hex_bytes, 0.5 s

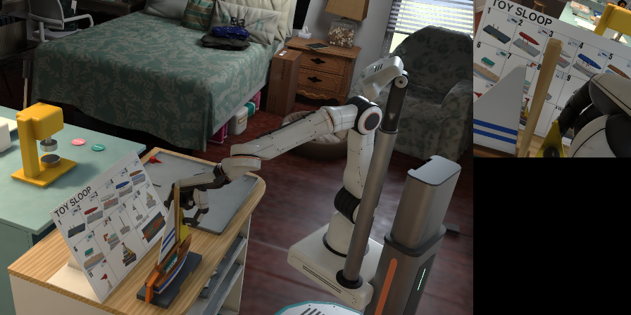R -87 901 1207, -17 96 -23, -88 -5 46, 0, tips 24 54 154, 26 77 157, 9 64 89, -15 61 79, -31 59 72. Base. Camera 1070, 4 48 88, 100 -9 0

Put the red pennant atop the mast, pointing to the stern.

800800800800800800EFD7FE7918027E489E8027FA7D789D8067D18688017E2860800800800
